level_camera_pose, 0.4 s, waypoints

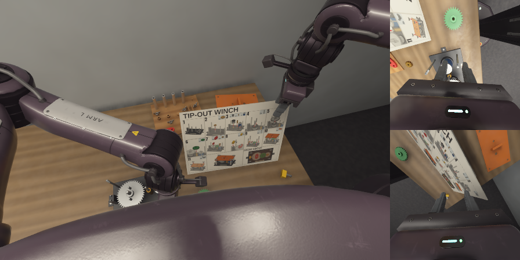R 267 441 338, 0 100 0, 36 0 93, 44. L -71 593 104, 0 100 0, -9 0 -100, 36. Base. Head -10 60. Camera 1614, 0 87 50, 100 0 0
R567610334500600500536500593044 L482648276500600500491500400036 B500500500 E500500

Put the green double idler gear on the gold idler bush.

R567610334500600500535499594044 L507660276500600500492500400036
